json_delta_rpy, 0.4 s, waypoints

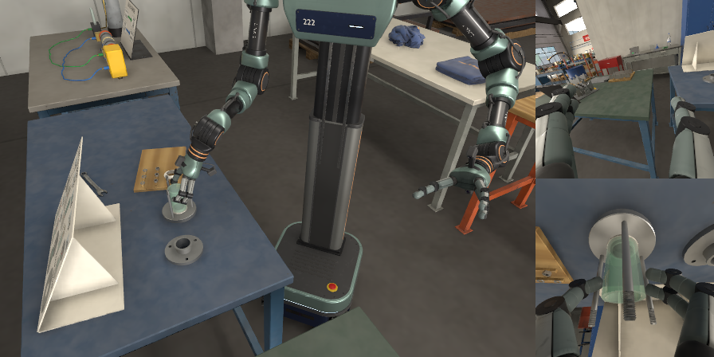R 505 -364 73, 36 -40 -84, 74 67 1, 53, tips 0 -37 137, 12 34 134, -12 34 133. L 468 381 247, 91 -40 -7, -41 -87 -28, 126, tips 0 75 145, 12 -74 147, -12 -74 147. Base. Camera 1235 228 808, -75 -29 -60, -36 93 0

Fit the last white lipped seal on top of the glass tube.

{"right": {"position": {"x": -1.0, "y": 1.1, "z": 2.3}, "rotation": {"roll": 0.0, "pitch": -0.1, "yaw": 0.0}, "grip": 0.44, "thumb": {"thumb_x": 0.0, "thumb_y": 1.0, "thumb_z": -2.6}, "index": {"index_x": 0.0, "index_y": 2.6, "index_z": 2.1}, "middle": {"middle_x": 0.0, "middle_y": 2.2, "middle_z": 2.5}}, "left": {"position": {"x": -0.3, "y": 0.2, "z": 0.0}}, "base": {"forward": 0.0, "left": 0.1, "turn_left": 0.0}}
